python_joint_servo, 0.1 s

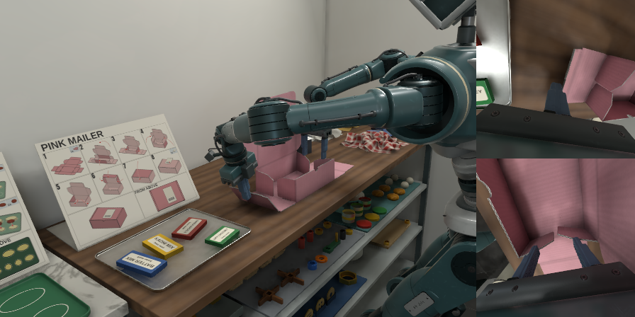R joints 92 28 -108 86 93 -73 -32, 501 -122 865, 0 0 -100, 100 0 0, 66. L joints 85 51 -104 85 104 -64 28, 503 255 841, -1 -28 -96, 0 -96 28, 0. Torso joints 378. Base. Camera -240 1124 1340, 63 -71 -32, -76 -65 -4
right.servo_j([1.607, 0.483, -1.882, 1.508, 1.626, -1.277, -0.555])
right.gripper.move(0.066)
left.servo_j([1.490, 0.891, -1.815, 1.481, 1.815, -1.117, 0.496])
left.gripper.move(0.000)
torso.move(0.378)
base.move(0.000, 0.000, 0.000)

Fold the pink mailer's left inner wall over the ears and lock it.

right.servo_j([1.591, 0.479, -1.893, 1.504, 1.618, -1.265, -0.553])
left.servo_j([1.504, 0.871, -1.824, 1.491, 1.788, -1.127, 0.540])
left.gripper.move(0.001)
